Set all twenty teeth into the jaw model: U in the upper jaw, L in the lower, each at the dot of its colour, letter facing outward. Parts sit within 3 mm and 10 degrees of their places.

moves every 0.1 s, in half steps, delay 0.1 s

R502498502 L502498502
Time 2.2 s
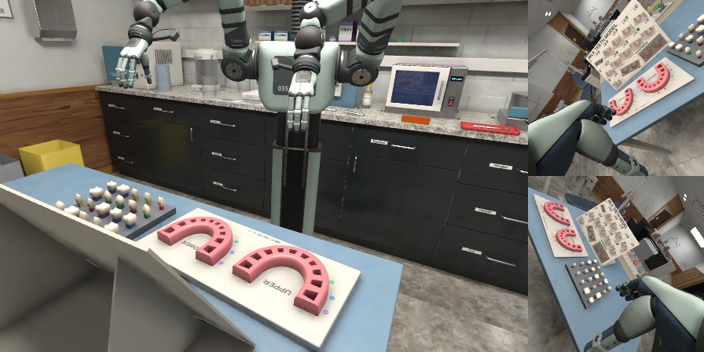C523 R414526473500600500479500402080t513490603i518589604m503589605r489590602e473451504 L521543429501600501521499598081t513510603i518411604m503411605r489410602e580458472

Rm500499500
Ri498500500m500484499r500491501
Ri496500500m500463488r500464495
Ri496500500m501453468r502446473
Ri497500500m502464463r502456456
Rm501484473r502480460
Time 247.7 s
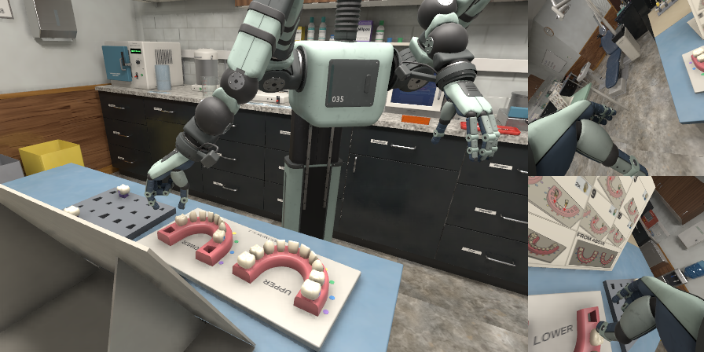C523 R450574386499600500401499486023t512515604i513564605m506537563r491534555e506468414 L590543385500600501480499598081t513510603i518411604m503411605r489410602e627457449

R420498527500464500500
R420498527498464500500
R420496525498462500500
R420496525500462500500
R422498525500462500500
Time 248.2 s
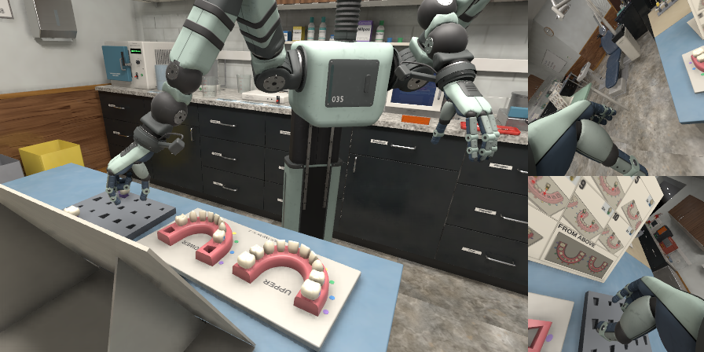C523 R430574392499600499410499457023t512515604i513564605m506537563r491534555e487467418 L590543385500600501480499598081t513510603i518411604m503411605r489410602e627458449

R422498525500462500500
R420496525500464500500
R420496525500464500500
R420498525500462500500
R424504525498464500500
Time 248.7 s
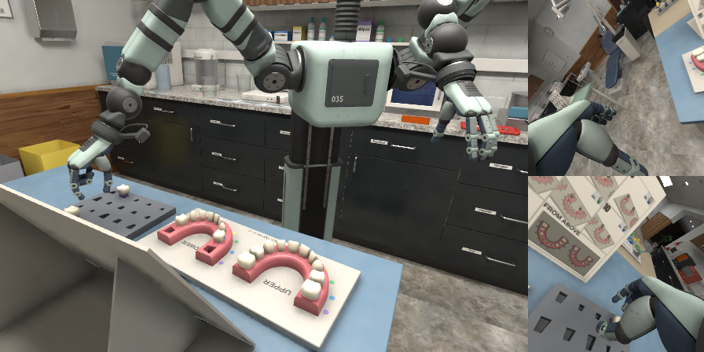C523 R407574399500600500432500427023t512515604i513564605m506537563r491534555e461473431 L590543385500600501480499598081t513510603i518411604m503411605r489410602e628458449

R432510525498468500500
R448516521500474500500
R470520512500482500500
R488520506500490500500
R498516502
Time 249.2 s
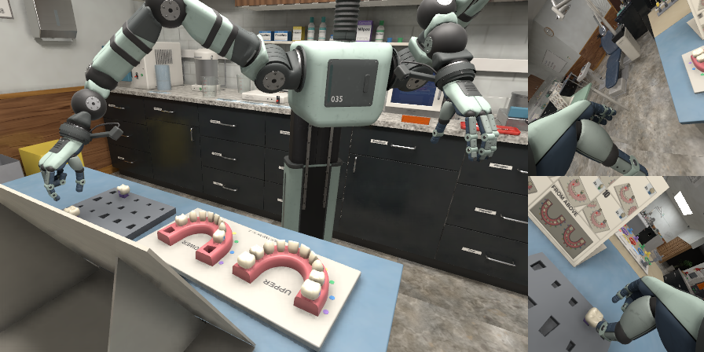C523 R393579403501600500451500413023t512515604i513564605m506537563r491534555e449483437 L590543385500600501480499598081t513510603i518411604m503411605r489410602e628458449

R502508502
R502502502
hold
hold
hold
hold
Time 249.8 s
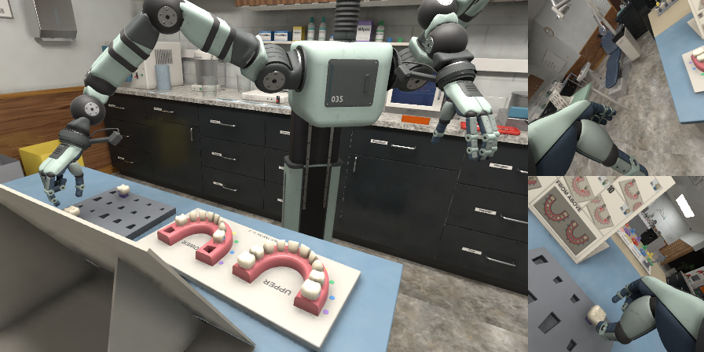C523 R392581403500600500452500412023t512515604i513564605m506537563r491534555e448484438 L590543385500600501480499598081t513510603i518411604m503411605r489410602e628458449

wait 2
R502510504498500502500
R502524504
R502532504
R500532502500502502500
R500524502
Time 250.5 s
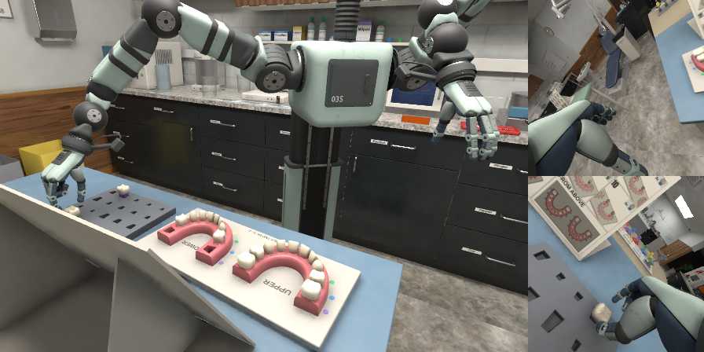C523 R392586403500600499452499412023t512515604i513564605m506537563r491534555e446488438 L590543385500600501480499598081t513510603i518411604m503411605r489410602e628458449

R502514502
hold
hold
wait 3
Rt500503500i500497500
Rt500505500i500496500
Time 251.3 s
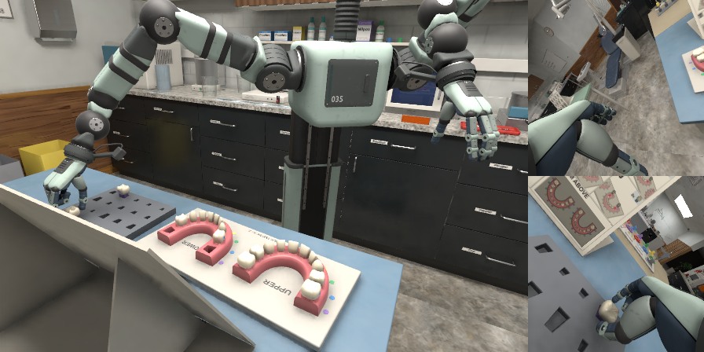C523 R392589403499600499451499413022t512515604i513563605m506537563r491534555e446490438 L590543385500600501480499598081t513510603i518411604m503411605r489410602e628458449

Ri500496500
Rt500504500i500496500
Rt500503500i500496500
Rt500503500i500496500
Rt500503500i500496500
